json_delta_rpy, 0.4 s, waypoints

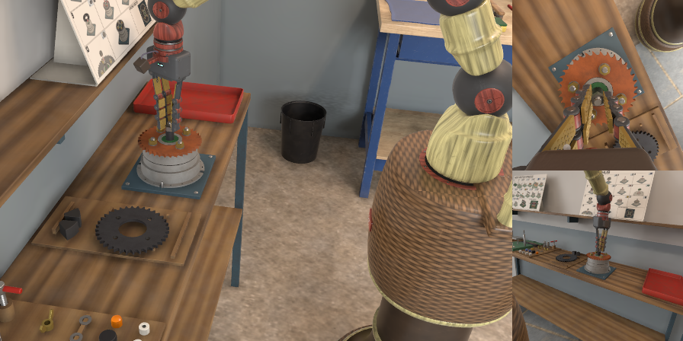R 689 -16 146, 0 0 -100, -88 48 0, 18. Base. Camera 373 1166 800, 7 -84 -54, -99 -12 6

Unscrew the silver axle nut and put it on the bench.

{"arm": {"position": {"x": 1.5, "y": 0.4, "z": 0.1}, "rotation": {"roll": -0.1, "pitch": 0.2, "yaw": 51.1}, "grip": 0.07}}
